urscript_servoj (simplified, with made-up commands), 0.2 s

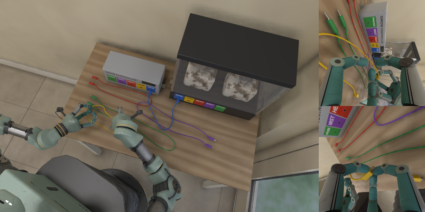R joints 41 7 -61 107 67 -104 -114, 439 120 92, 27 45 -85, -69 -53 -49, 8, tips 0 -15 133, 8 6 130, -7 8 130. L joints 14 65 -76 130 -39 -67 -29, 404 251 102, 94 -22 -25, 32 39 86, 20, tips 0 18 133, 16 -9 133, -16 -9 132. Torso joints 435. Base. Camera 245 -186 1101, 33 17 -93, 54 -84 4
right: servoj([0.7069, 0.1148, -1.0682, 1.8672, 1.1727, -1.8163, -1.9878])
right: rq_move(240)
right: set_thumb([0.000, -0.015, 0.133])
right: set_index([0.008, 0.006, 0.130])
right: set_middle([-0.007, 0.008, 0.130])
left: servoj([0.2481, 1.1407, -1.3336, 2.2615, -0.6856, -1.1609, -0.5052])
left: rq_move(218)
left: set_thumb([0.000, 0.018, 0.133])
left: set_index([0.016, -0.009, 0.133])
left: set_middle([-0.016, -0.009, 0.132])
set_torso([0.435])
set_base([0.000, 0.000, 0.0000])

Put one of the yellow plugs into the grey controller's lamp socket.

right: servoj([0.6109, 0.1720, -1.0807, 1.8089, 0.8757, -1.2058, -2.6076])
right: rq_move(255)
right: set_thumb([0.000, -0.007, 0.127])
right: set_index([0.004, 0.002, 0.126])
right: set_middle([-0.003, 0.001, 0.125])
left: servoj([0.1665, 1.1164, -1.3365, 2.2500, -0.9013, -1.1578, -0.3214])
left: set_middle([-0.016, -0.009, 0.133])
